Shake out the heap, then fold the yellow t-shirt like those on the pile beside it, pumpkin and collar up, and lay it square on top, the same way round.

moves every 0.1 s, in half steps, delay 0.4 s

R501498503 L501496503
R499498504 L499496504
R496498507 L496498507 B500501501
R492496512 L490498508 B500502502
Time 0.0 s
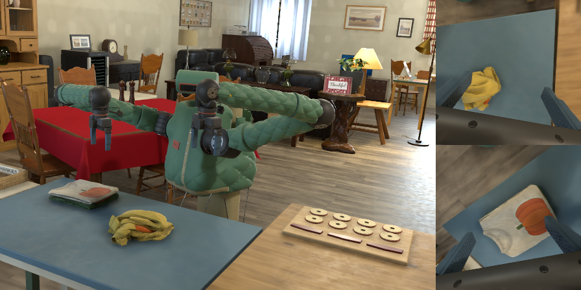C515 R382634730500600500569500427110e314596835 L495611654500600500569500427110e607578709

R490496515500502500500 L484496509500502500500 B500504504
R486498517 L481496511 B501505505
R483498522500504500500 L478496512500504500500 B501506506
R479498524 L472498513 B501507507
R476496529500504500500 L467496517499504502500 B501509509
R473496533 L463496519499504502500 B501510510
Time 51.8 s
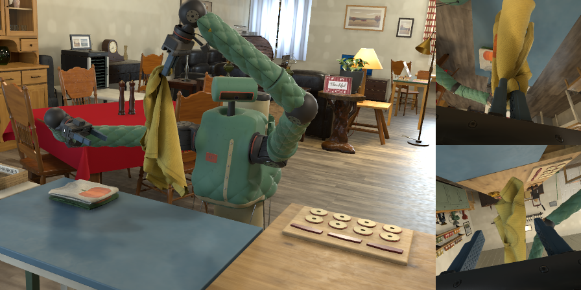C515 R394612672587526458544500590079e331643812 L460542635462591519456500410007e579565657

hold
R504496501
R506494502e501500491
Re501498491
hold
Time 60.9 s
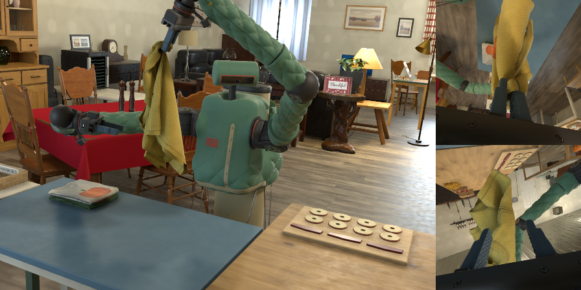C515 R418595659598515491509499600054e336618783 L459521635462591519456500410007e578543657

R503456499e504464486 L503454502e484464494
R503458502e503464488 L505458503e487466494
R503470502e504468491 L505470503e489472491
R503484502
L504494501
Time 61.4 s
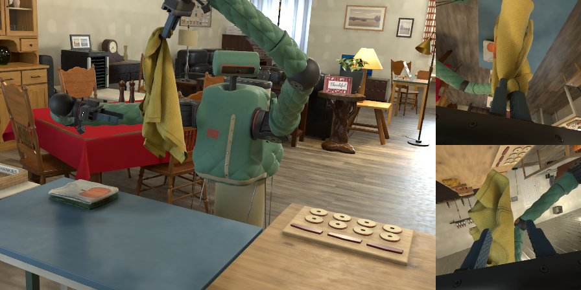C515 R418584659598515491509499600054e336607783 L459510635462591519456500410007e578531657

L503498499
hold
hold
hold
R507496500
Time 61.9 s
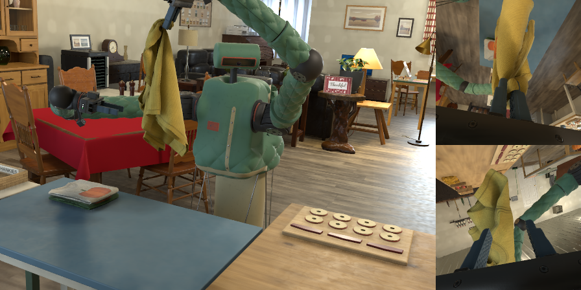C515 R418580659598515491509499600054e336602784 L459505635462591519456500410007e579527657

R523500491499494502500e515524460
R539502481499488502500e526536433
R551506474501484503500e535544415
R548506475501484503500e537548419
R549502477499484502500e541544417
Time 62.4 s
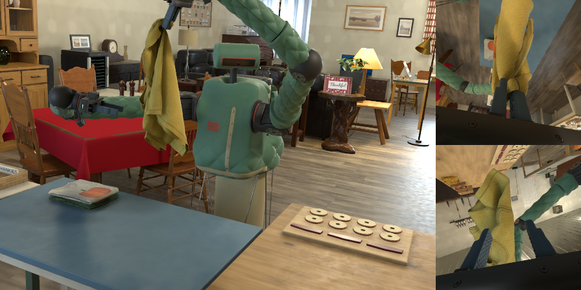C515 R418579659598515491509499600054e337603782 L459505635462591519456500410007e579527657

R545502479499486502500e542544422
R532500488499490502500
hold
hold
R502496504
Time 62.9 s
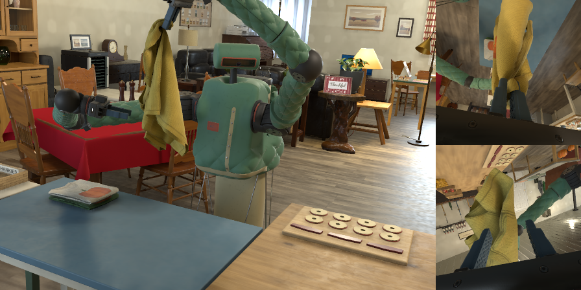C515 R429582652598517505495500600054e345613764 L459505635462591519456500410007e579527657

hold
hold
hold
hold
hold
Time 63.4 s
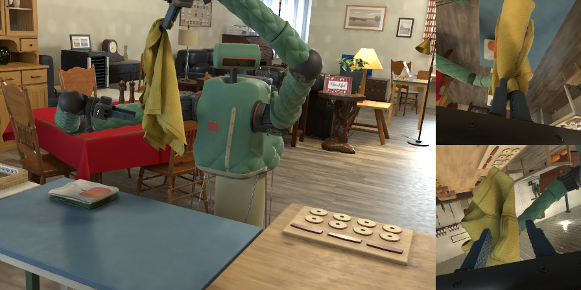C515 R432582651598518507492500600054e346614762 L459505635462591519456500410007e579527657

hold
R512498501e512516482
R522500500e516530479
R534502499e523538470
R542502499e528546466
R549502499e533552462
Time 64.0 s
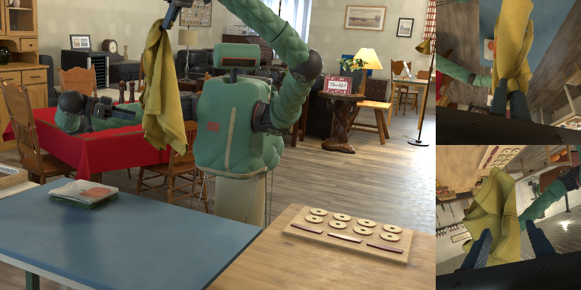C515 R432582651598518507492500600054e346615762 L459505635462591519456500410007e579527657

R549504499e533554465
R542502499e531546468
R527500499e524532475
R513498502
hold
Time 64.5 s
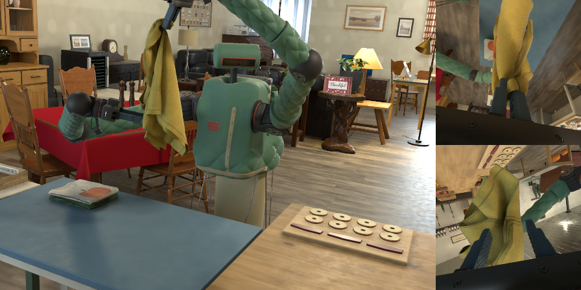C515 R441583650598518507492500600054e352625755 L459505635462591519456500410007e579527657

hold
hold
hold
hold
hold
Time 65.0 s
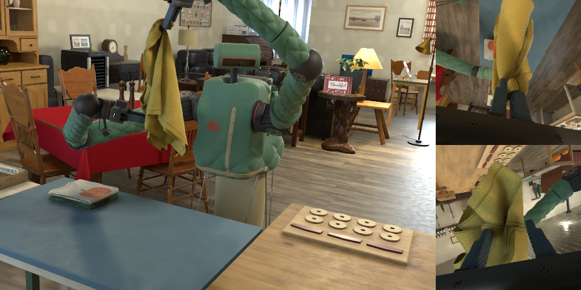C515 R445584650598518507493500600054e354629753 L459505635462591519456500410007e579527657

hold
hold
hold
hold
hold
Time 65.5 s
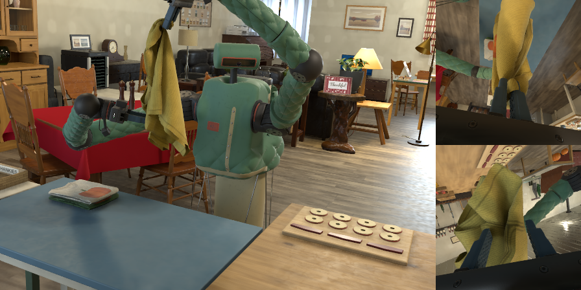C515 R446584650598518507492500600054e354629753 L459505635462591519456500410007e579527657

hold
hold
hold
hold
hold
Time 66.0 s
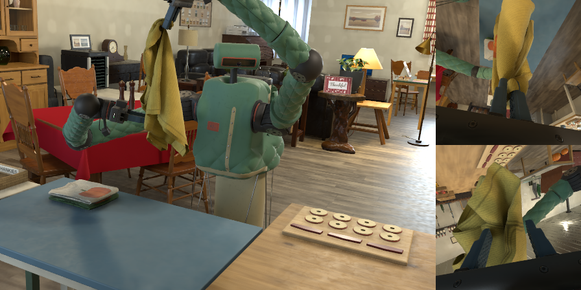C515 R446584650598518507492500600054e354629753 L459505635462591519456500410007e579527657

hold
hold
hold
hold
hold
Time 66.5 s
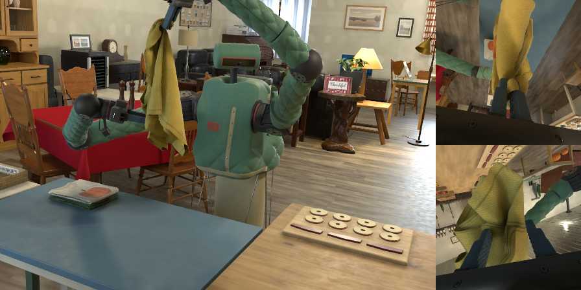C515 R445584650598518507492500600054e354629753 L459505635462591519456500410007e579527657

hold
hold
hold
R503496502500500500460
R503496502500500500460
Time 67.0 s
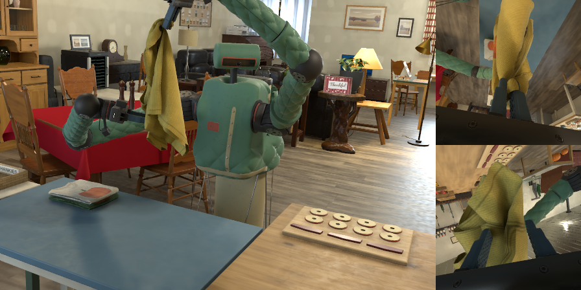C515 R445584650598518507492500600054e354629753 L459505635462591519456500410007e579527657

R503496502500500500460
R502498501500500500490
R502498501500500500495
hold
R502496504500500500492
R502496504500500500495
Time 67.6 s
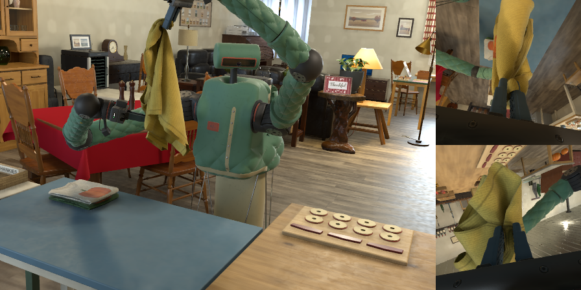C515 R446584650598518507492500600006e354629753 L459505635462591519456500410007e579527657

hold
hold
hold
hold
hold
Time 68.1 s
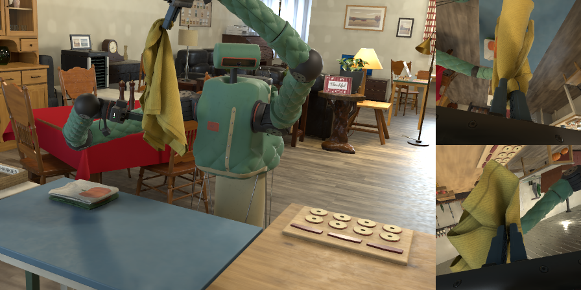C515 R446584650598518507492500600007e354629753 L459505635462591519456500410007e579527657

hold
hold
hold
hold
hold
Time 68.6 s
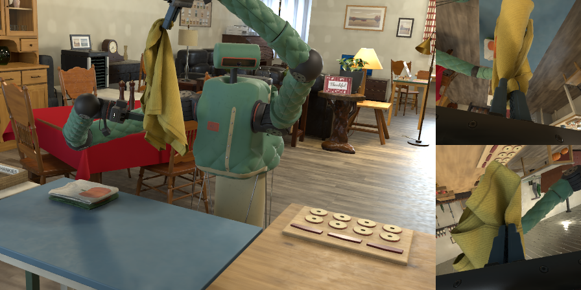C515 R446584650598518507492500600002e354629753 L459505635462591519456500410007e579527657

hold
R498494503499502504500 L507500500
R492490504500506507500 L514506497
R484482506500508514500 L523514494
R480478508501512520500 L530520491
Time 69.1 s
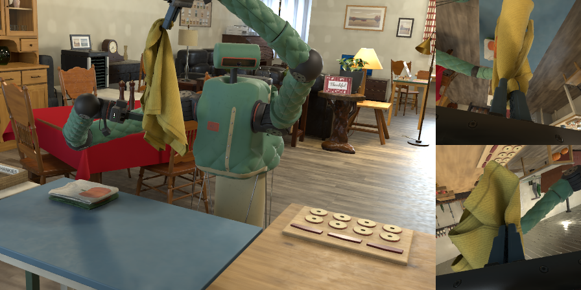C515 R446584650598518507492500600002e354629753 L459505635462591519456500410007e579527657

R474472509501514524500 L537526488
R474472509501516524500 L537528488
R473468508502514526500 L537528488e525526488
R473468508502514526500 L534530489
R473464508501516527500 L534530489
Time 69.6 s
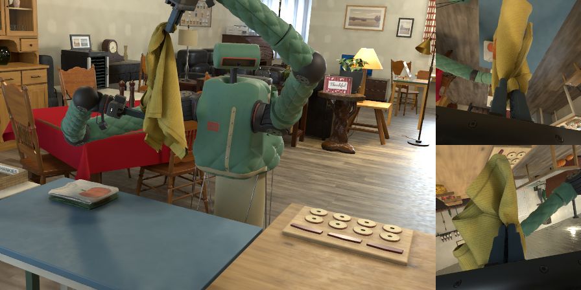C515 R442581651596528501499499600002e350620757 L463509633462591519456500410007e585531655

R476466508499516526500e489440512 L532532488
R478464507502514526500e493436507 L532530488
R477462506502514526500 L531532489
R478460504505514525500 L529534488
R479460506507514526500 L529534488e521528490
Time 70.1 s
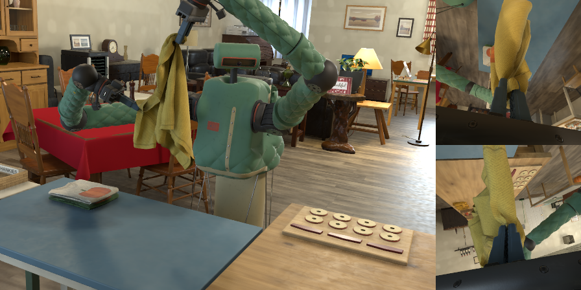C515 R435573653587549489513499599002e345604762 L472517630462591519456500410007e594537653

R479458506508514527500 L529536488e523526491
R481456507508512524500 L528534490
R481456507508512524500 L527536492
R481454504508514524500 L526536491
R481452504508514527500 L524536492
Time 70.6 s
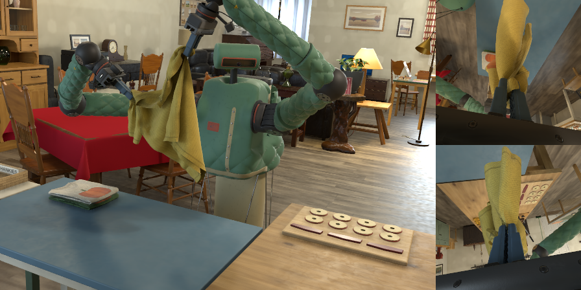C515 R428564654572567482525499597002e345587764 L479527626462591519456500410007e603543651

R481450504508512527500 L526536491
R483448503508512524500 L524538492e518528495
R486454503506512523500 L522534493
R488462504505510518500e521456487 L515526496
R491474503502506511500 L508514498
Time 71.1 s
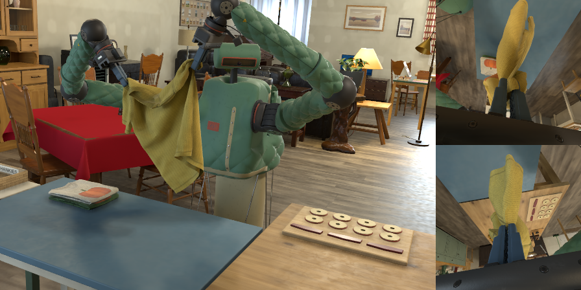C515 R423553655553583481536498593002e348571762 L485537623462591519456500410007e610550650

R493488503 L503504502
R498494503501502503500
hold
R499498504500500500500
hold
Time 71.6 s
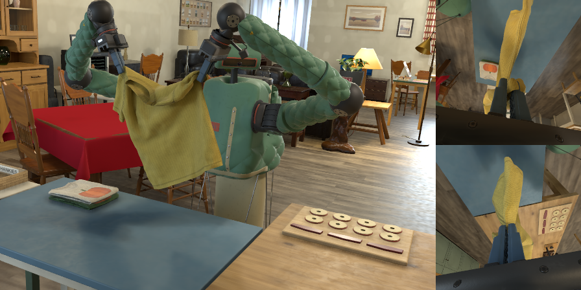C515 R420544655538590481543500590002e352561761 L490544621462591519456500410007e615553650

hold
L498496503
R497498505 L497496505
hold
hold
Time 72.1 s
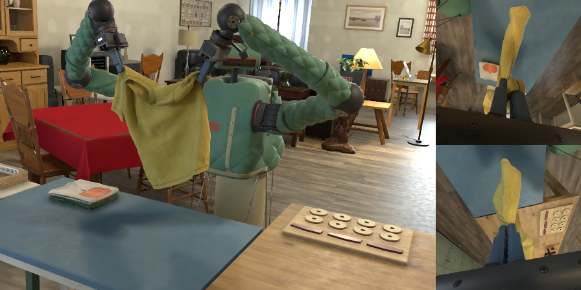C515 R420544655538591482544500590002e352561761 L490544621462591519456500410007e615553650

hold
hold
hold
hold
hold
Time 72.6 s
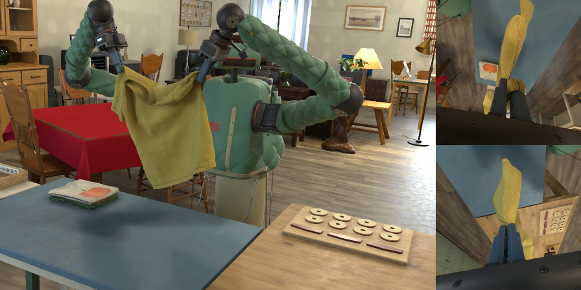C515 R419545655538591482544500590002e352561761 L489544621462591519456500410007e615553650

hold
R501496503 L499498504
R504488501498500499500 L493506507499500502500
R510474499498500496500 L483516511501500503500
R517454497497500493500 L469532518503500507500
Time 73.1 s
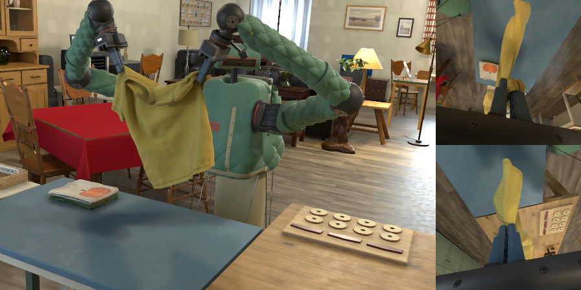C515 R419544655538591482544500590002e352561761 L489544621462591519456500410007e615553650

R522436493496500492500 L456546523504500508500e481526485
R527426489496500492500e531470468 L448556528503500509500
R531420489494500491500e534466467 L444560530505500511500
R530418491495502489500e534470467 L446560531505500511500
R530420491495502489500e535472466 L447558529505500511500
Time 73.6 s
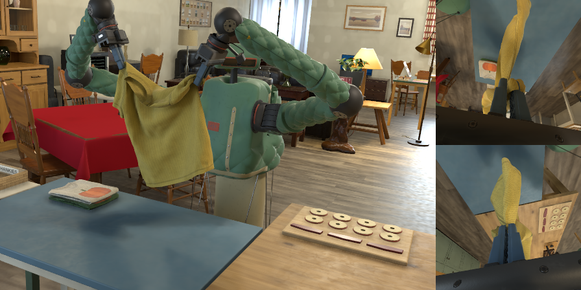C515 R422538654541589481543500590002e354558759 L485549623459589520456500410007e614557649

R528422490495500489500e537472467 L447556529505500511500
R526430491494500491500 L451554527503500509500
R521444494496500492500 L461542522503500507500
R514462497 L473524516502500504500
R504482501 L486508510
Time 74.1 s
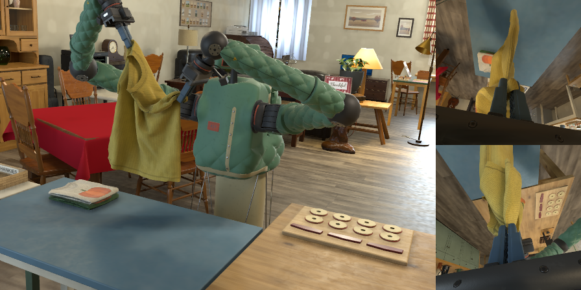C515 R429519650548585477544500590002e362549753 L471565630452585523456500410007e611564645

hold
R499496504
hold
R499496504 L501496503
hold
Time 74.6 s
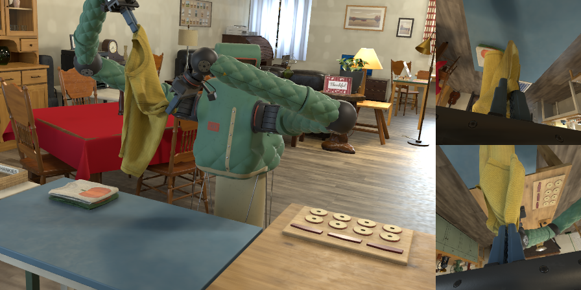C515 R433509648551582475543500590002e366545750 L463574634449582525457500410007e609568644

hold
L499498502
hold
hold
L501496503
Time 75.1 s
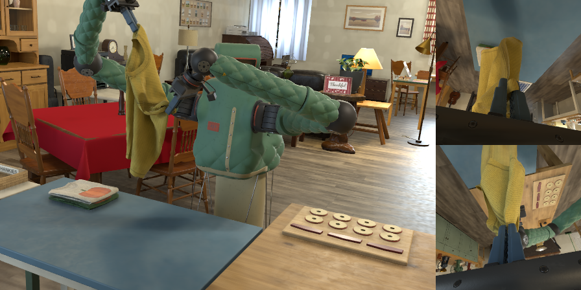C515 R433509648551582475543500590002e366545750 L463574634449582525457500410007e609568644

hold
hold
hold
L499498504499500502540
L499498504499500502540
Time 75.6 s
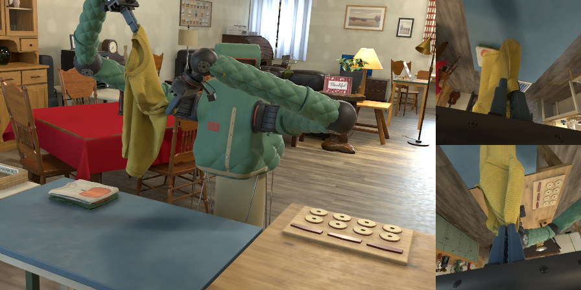C515 R433509648551582475543500590002e366545750 L463574633449582525457500410007e609568644

L501496503500500500540
L499496502500502500540
L498496503500502500540
L499498504500500500540
L499496504500500500540
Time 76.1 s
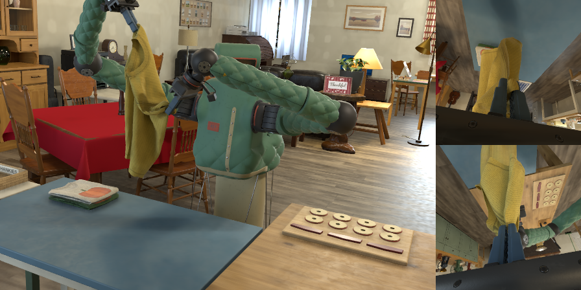C515 R433509648551582475543500590002e366545750 L463574633448582525457500410007e609569644

L501496503500500500540
L501496503500500500526
hold
L499498504
hold
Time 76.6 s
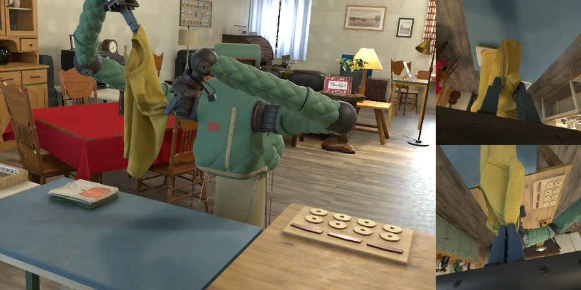C515 R433509648551582475543500590002e366545750 L463574633448582525456500410045e609569644

hold
hold
hold
hold
L501496503
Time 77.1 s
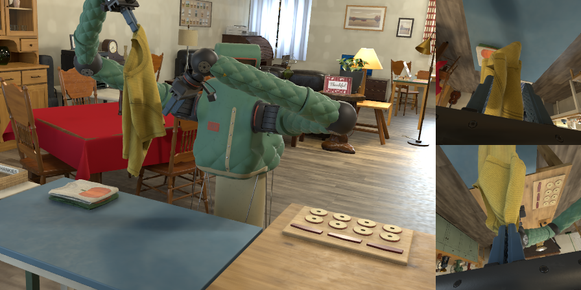C515 R433509648551582475543500590002e366545750 L463574633448582525456500410047e609569644

L506496499501500503500
L515496496503500507500
L531494487507502512500
L546494478509504518500e537540503
L555494472512504522500e544546506
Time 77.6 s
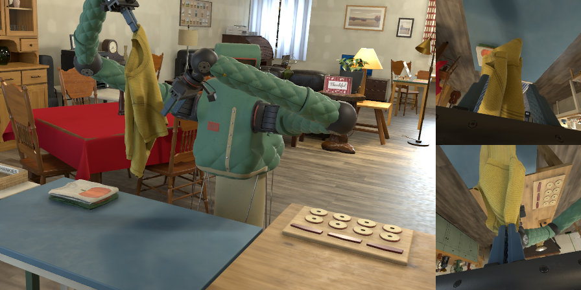C515 R433509648551582475543500590002e366545750 L464574633448582525456500410060e610569644

L559492470513504523500e548550508
L558492471513504523500
L557492473512504525500
L557492473512504525500
L555492472512506522500e534548511
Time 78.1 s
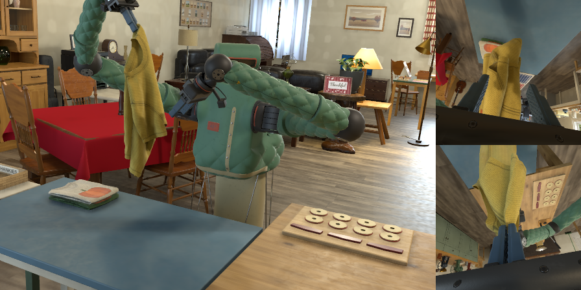C515 R433509648551582475543500590002e366545750 L474573628438572532454500411060e622578646

L555492472512506522500e531542511
L552492477512504522500e527540511
L541492482511502517500e517530507
L527492489507502512500e502522501
Re509508487 L511494495
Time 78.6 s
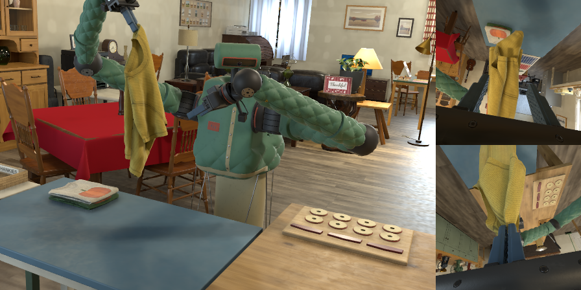C515 R433509648551582475543500590002e365545750 L488572619427553542450500413060e635590650

hold
L498492503
hold
hold
hold
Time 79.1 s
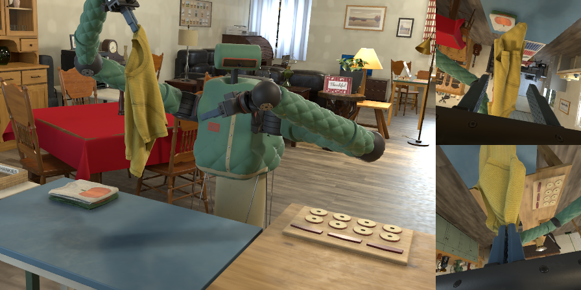C515 R433509648551582475543500590002e366545750 L497571615422542546449500414060e639593652

hold
hold
hold
hold
hold
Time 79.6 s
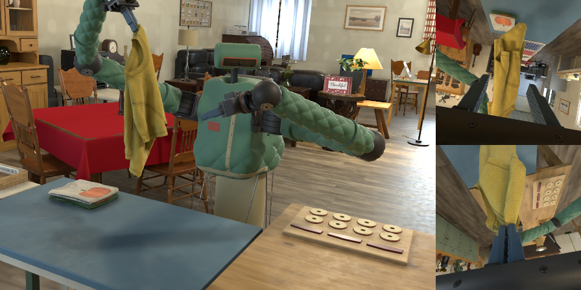C515 R433509648551582475543500590002e366545750 L497571615422542546449500414060e639593652

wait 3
R499498504498498499500
R498498506497494501500
R500500507495488504500
R502500508496482507500
R502502508494480508500
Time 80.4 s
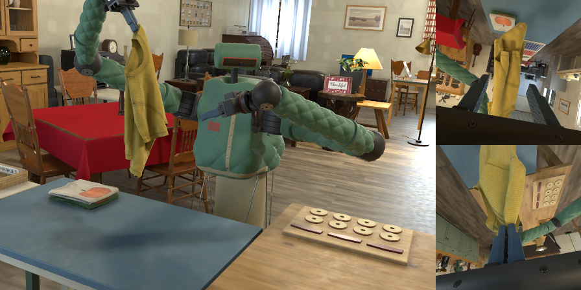C515 R433509648551582475543500590002e366545750 L496571615422542546449500414060e639593652

R502502508493478507500e512504482
R501502510493478507500
R501502510493478507500
R501502510493478507500
R501502510494476508500
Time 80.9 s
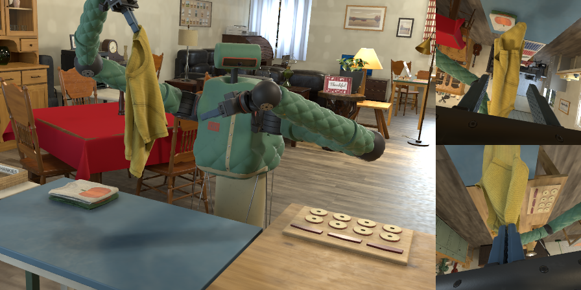C515 R434510649550584479529506596002e367546748 L496571615422542546449500414060e639593652

R503502509494476508500
R503502509493476507500e512502482
R502502508493478507500e508492496 Le484512492
R499500512492478509500e508482503
R499502512492478509500e510486499
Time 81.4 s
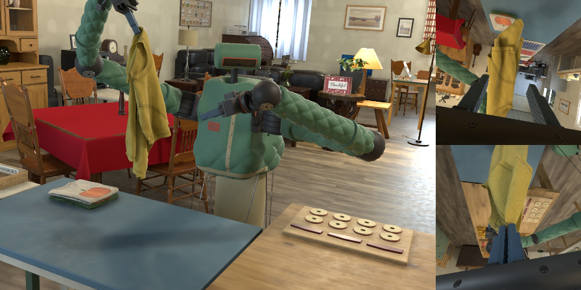C515 R434511651548586485508513599002e368547746 L496571615422542546449500414060e639593652

R501502510493478507500e510484499
R502502508494478508500e512484496
R502502508494478508500e512488493
R502502508493476507500
R500502507493476507500e512492493
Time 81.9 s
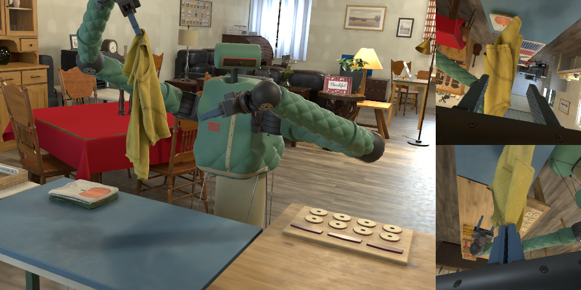C515 R435513652544589488487519597002e369542748 L496571615422542546449500414060e639594652

R500502507493478507500e512482501
R501500510493478507500
R501500510493478507500e511498488
R502502508494478508500e512490493
R502502508493478510500e513478502
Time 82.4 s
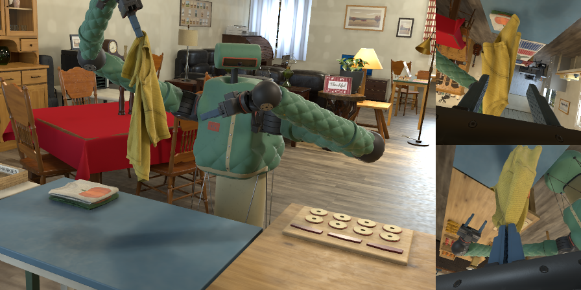C515 R435514653540591492467522592002e370538750 L496571615422542546449500414060e639594652

R501502510493478507500
R499502509493478507500e509500489
R497502508493478507500e510494492
R500502507494478508500e513482499
R500500507493480507500
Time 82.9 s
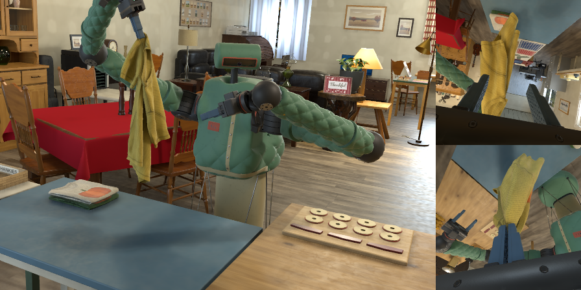C515 R436515654534594494448524582002e371534752 L496571615422542546449500414060e639594652

R500500507494484506500
R498500506498488503500
hold
hold
hold
